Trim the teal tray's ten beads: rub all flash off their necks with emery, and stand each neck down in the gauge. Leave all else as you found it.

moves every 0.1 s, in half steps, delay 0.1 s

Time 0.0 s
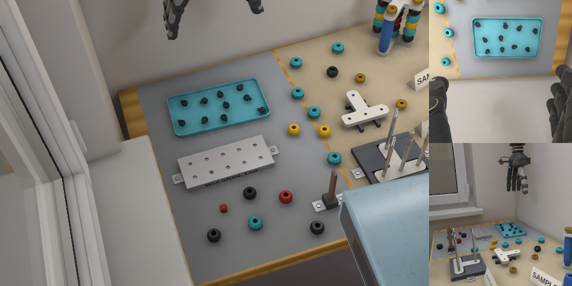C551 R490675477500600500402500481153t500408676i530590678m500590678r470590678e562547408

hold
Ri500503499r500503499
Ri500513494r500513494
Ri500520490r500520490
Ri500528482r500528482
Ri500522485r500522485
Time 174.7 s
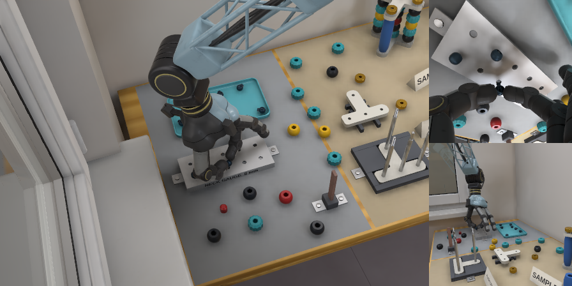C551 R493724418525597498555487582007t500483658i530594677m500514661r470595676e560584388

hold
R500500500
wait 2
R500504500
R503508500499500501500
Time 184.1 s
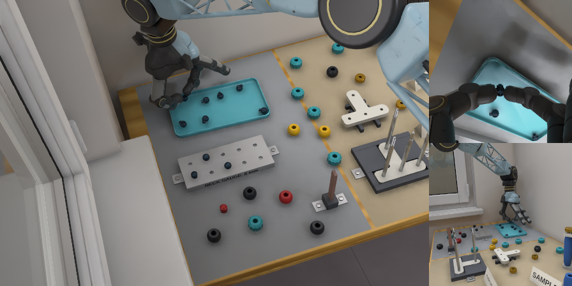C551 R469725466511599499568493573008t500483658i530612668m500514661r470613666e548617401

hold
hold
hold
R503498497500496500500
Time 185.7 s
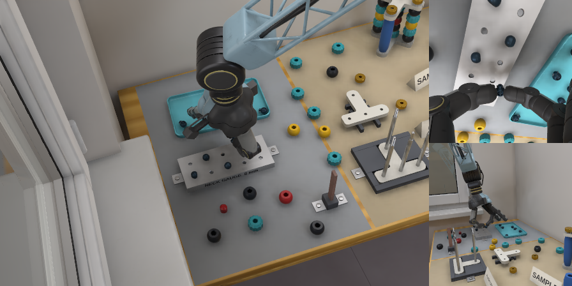C551 R499722428502598519435486575008t500483658i530612668m500514661r470613666e581577393

R515516481499480499500
hold
R500500500
hold
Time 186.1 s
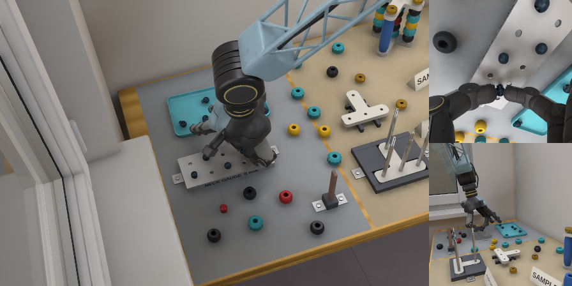C551 R501724425500598519429487569008t500483658i530612668m500514661r470613666e583577393

R500500500
hold
hold
hold
R499508501
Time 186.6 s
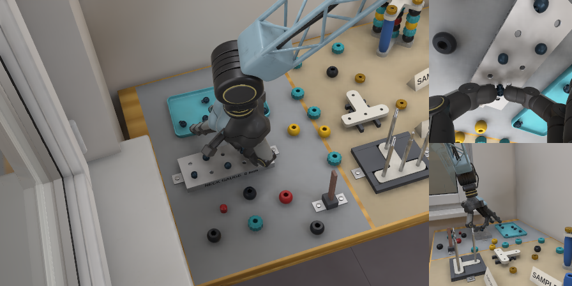C551 R501724425501598519429487569008t500483658i530612668m500514661r470613666e583577393

R499516501500498500500
hold
R500504500
hold
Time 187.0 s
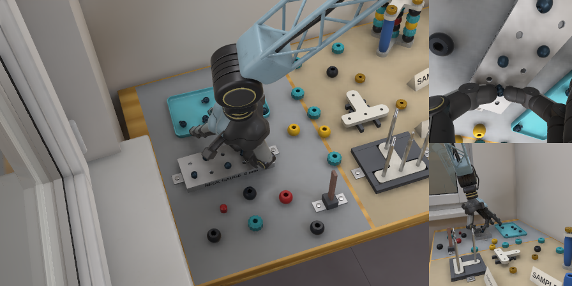C551 R501726425501598519428487568008t500483658i530612668m500514660r470613666e582578394

hold
Rt500501500i500503498m500498499
Rt500501500i500501500m500499500
Rt500499500m500501500
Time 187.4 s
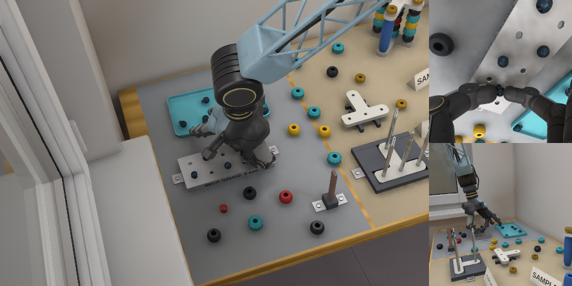C551 R501726425501598519428487569008t500483658i530612668m500514660r470613666e582578394

hold
Rt500498500i500498501m500502500
Rt500497500i500504497m500503500r500504497
Ri500509493r500508494
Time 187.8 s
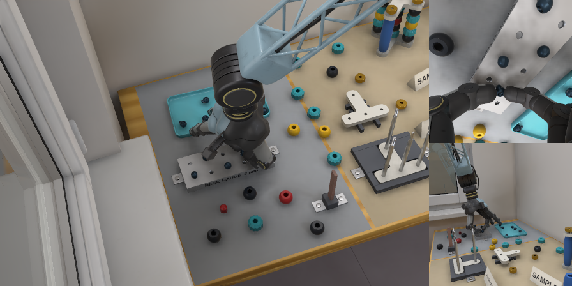C551 R501726425501598519428487569010t500482658i530611668m500515660r470613666e582578394

Ri500511491r500509493
Ri500509493r500507494
Ri500506495r500504496
Rr500503497
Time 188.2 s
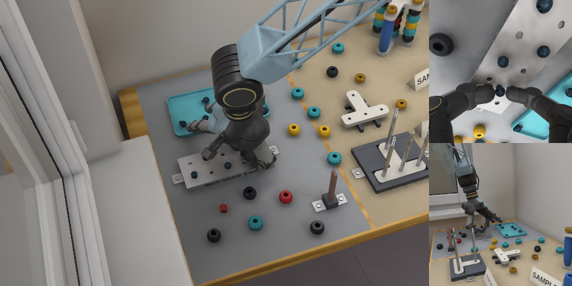C551 R501726425501598519428487569014t500480658i530623658m500517661r470621660e582578394

Rr500504496
R503500500491498508500r500503497e521500505
R504500502480496523500r500503497e556504517
R507500505471494534500e586514533
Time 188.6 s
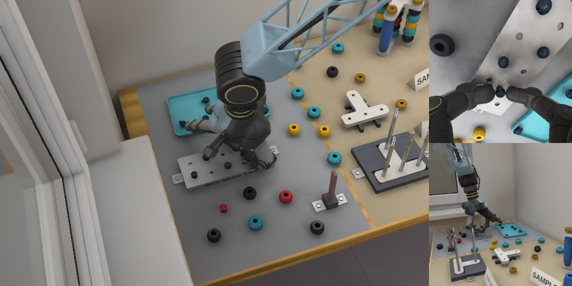C551 R501727425493599512428487568014t500480658i530624657m500517661r470620661e587579395

R505500506468494537500r500503497e607534546
R504500507468492539500e618556556
R505502506468492539500r500503497e624578560
R505500506470492535500r500503497e627596560
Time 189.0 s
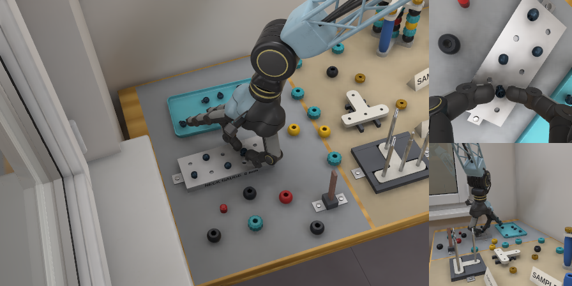C551 R501727426468594490428483568014t500480658i530624657m500517661r470618663e609588405

R504502504474494531500r500503497
R504500504485498519500r500503497
Rr500504496
hold
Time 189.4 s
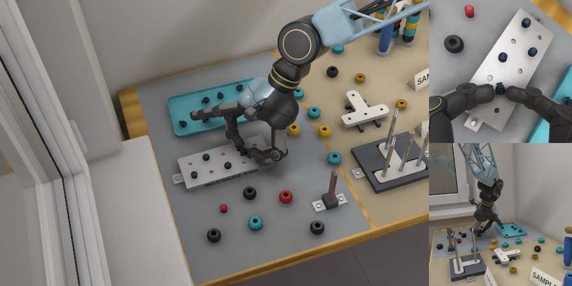C551 R502726426456587478429481568014t500480658i530624657m500517661r470615665e624602412

Rr500506495
hold
hold
R499500501497490500500r500505496
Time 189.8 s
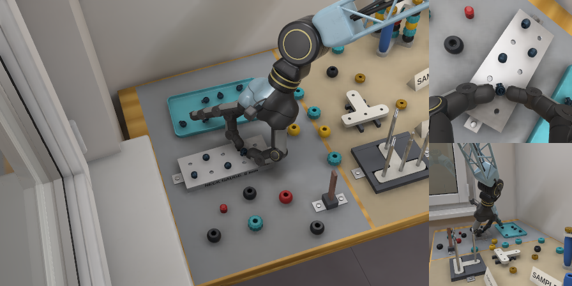C551 R502726426455587478429481568014t500480658i530624657m500517661r470618663e624602412

R499500501497482500500r500505496
R500502503499480499500r500505496
R500500500497480497500r500505496
R499500501497480497500
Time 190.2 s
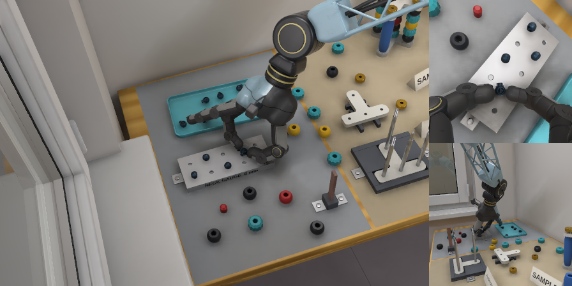C551 R502726426460587471420483558014t500480658i530624657m500517661r470623659e624608415

R499502501497482497500
R499500501499488499500r500502498
R499500501500496500500
hold
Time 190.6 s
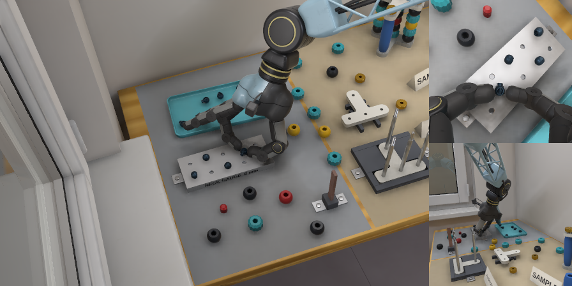C551 R501727427464587466415484550014t500480658i530624657m500517661r470623659e622611416

hold
Rt500504500m500496500r500502498
Rt500505500m500494500
Rt500505500
Rt500504500m500494500
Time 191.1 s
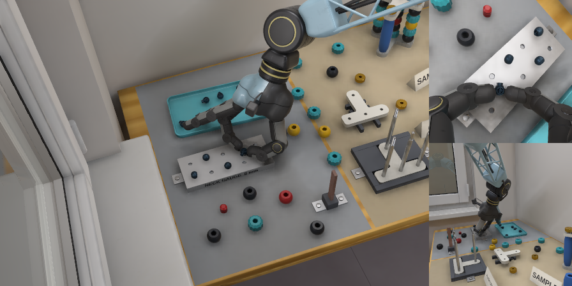C551 R501727427464587466415484551008t500483658i530624657m500514661r470622659e622610416

Rt500500499m500497498r500502498
Rt500502498i500496503m500494496r500499501
Rt500502497i500492506r500495504
Rt500504498i500493506m500494497r500493506
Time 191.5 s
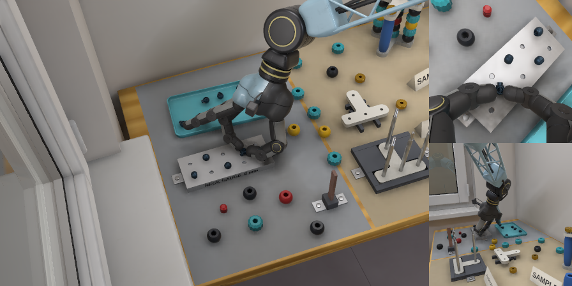C551 R501727427464587466415484551008t500483658i530622659m500513661r470621660e622610416

R500492500i500492506r500493506
R500476500i500492506r500493505
R500472500i500492506r500496503
Ri500492505r500498501
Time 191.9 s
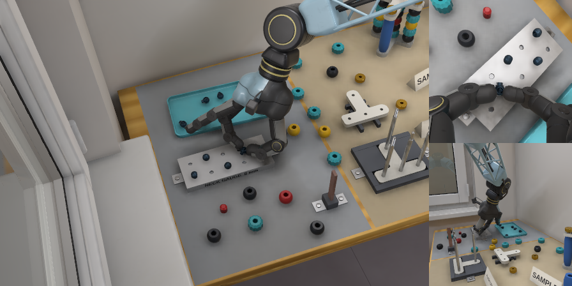C551 R501723427464587466415484551008t500483658i530613667m500513661r470611668e623608415

R500498500i500493504
hold
Ri500495502r500503498
Ri500495502
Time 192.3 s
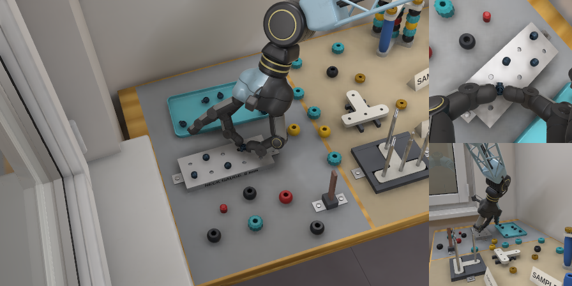C551 R501723426464587466415484551008t500483658i530605671m500513661r470606671e623608415

hold
R504496502507504493500i500499501r500504497e496482493
R511490509524512481500i500502500m500495497r500504497e479442476
R516488512535518471500i500503499r500505497e454414461
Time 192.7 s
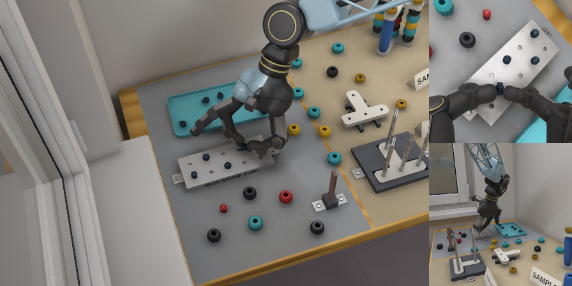C551 R503722428468591474416485553008t500483658i530601673m500513661r470608670e621603413

R519496515542520462500t500503498i500504498r500506496e430410455
R518506516543522461500i500504498m500495498r500506496e413424457
R516510515542520462500i500504497r500504497e404438460
R514512512536514468500i500503498e400452461
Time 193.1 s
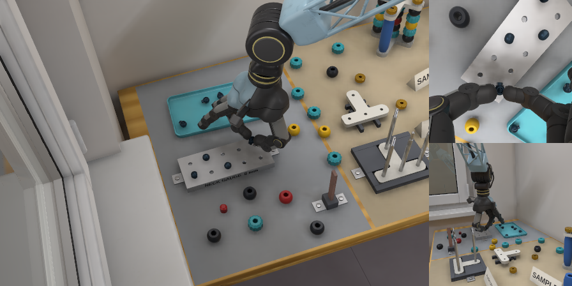C551 R507723431488599502421490561008t500483658i530606671m500514661r470613666e610590407

R508510509525508477500i500503498r500502498e424468469
hold
Rr500503498
Ri500501499
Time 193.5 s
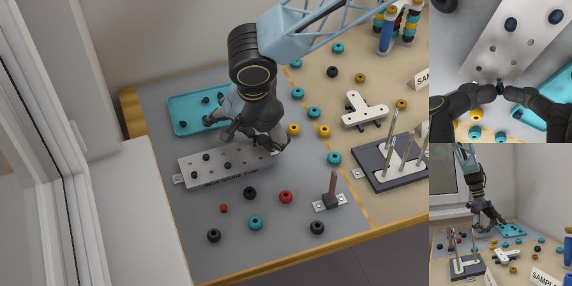C551 R508724433502599516424491564008t500483658i530609669m500514661r470611668e596584401

Ri500501499
hold
hold
R500506500
R500514500
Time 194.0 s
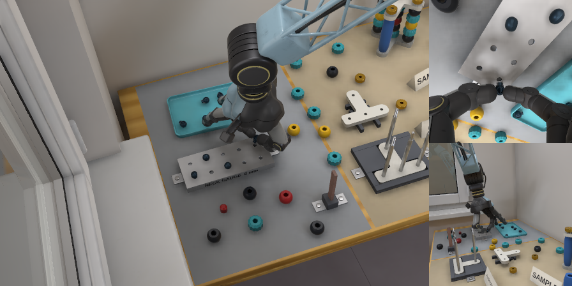C551 R508724433502599516423491564008t500483658i530610668m500514661r470615666e595584401

R500514500
hold
R501500499
hold
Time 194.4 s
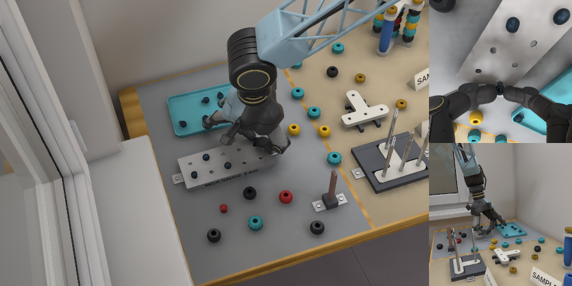C551 R508726433502599516423491564008t500483658i530610668m500514661r470615666e594585402

Ri500501500m500496498
Rt500501499m500498499r500501499
Rt500499500i500499500m500499500r500501500
Ri500499500m500501500
Rt500499500r500501499
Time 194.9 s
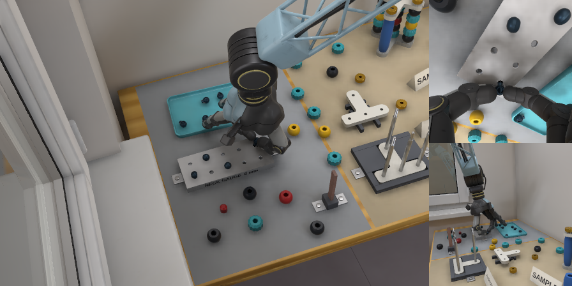C551 R508726433502599516423491564008t500482658i530609668m500514661r470614666e595585401

Rt500498500m500502500
Rt500498500m500503500r500498501
Rt500497500m500504500r500498501
Rt500499500i500506496r500504497
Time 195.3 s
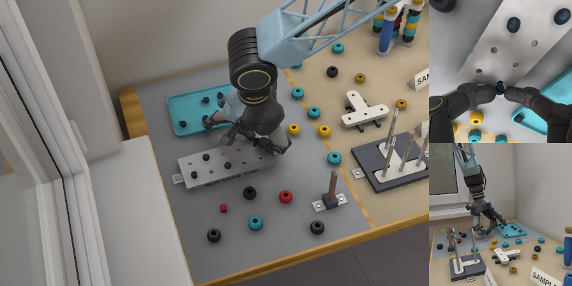C551 R508726433502599516423491564011t500481658i530610668m500515661r470614665e595585401

Ri500510493r500508494
Ri500510493m500500499r500509493
Ri500509493r500507494
Ri500506495
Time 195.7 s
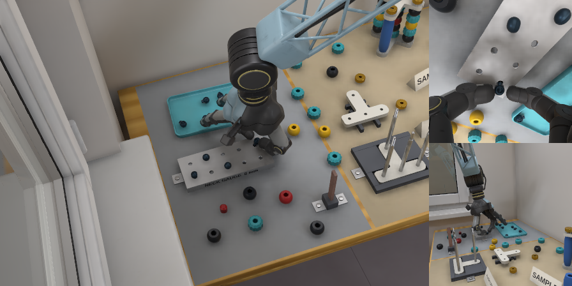C551 R508727433502599516423491564015t500480658i530619662m500518661r470621661e595585401

R501500501492502510500
R503500503479504524500i500503498
R507500505468504539500r500501499e614542537
R507500505462504548500e630554536
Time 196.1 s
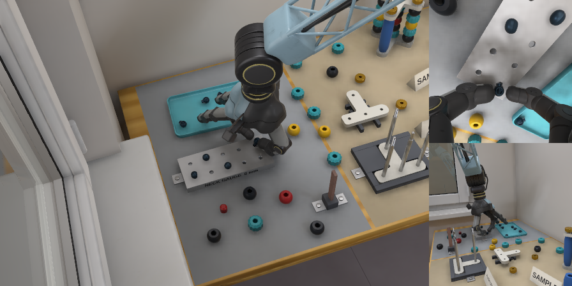C551 R508727433491599507426489566015t500480658i530624657m500518660r470624658e608589406

R506500503461504552500e630568534
R504500504466504546500
R505500506476504536500e606586528
R503500503486502521500e563556516
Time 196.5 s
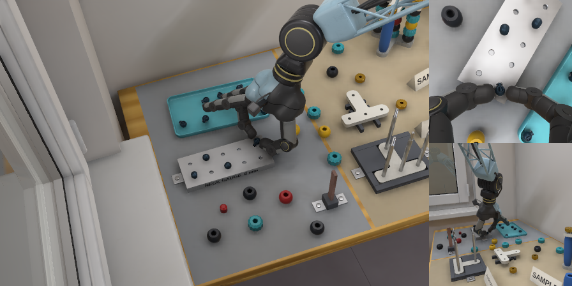C551 R509726433462592486431483571015t500480658i530625657m500518660r470624657e626600411

hold
hold
hold
hold
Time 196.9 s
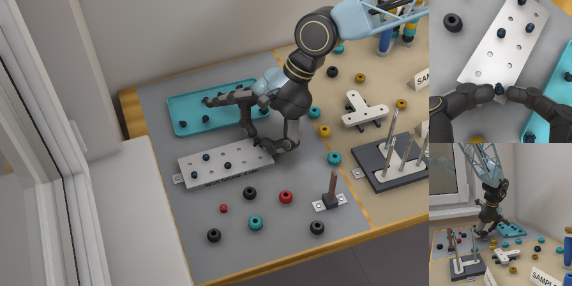C551 R509726433454587481434481572015t500480658i530625657m500518660r470625657e634607413

hold
Rt500502500m500498500
Rt500505500m500495500
hold
Rt500505500m500495500
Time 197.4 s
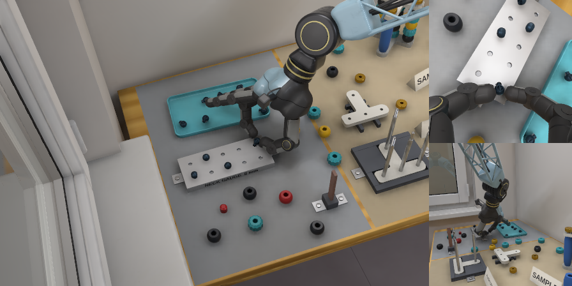C551 R509726433454587481434481572008t500483658i530625657m500514660r470625657e634607413

Rt500500499m500499499
Rt500501498i500499501m500496497r500498502
Rt500502497i500494505m500494496r500493506
Ri500492507
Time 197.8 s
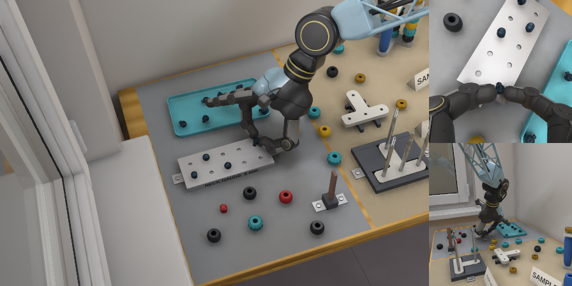C551 R509726433454587481434481572008t500483658i530624657m500514660r470624658e634607413

R500496500i500492507m500495498r500492506
R500482500i500492506r500492506
R500472500i500494505r500492506
R500480500i500495503r500492505
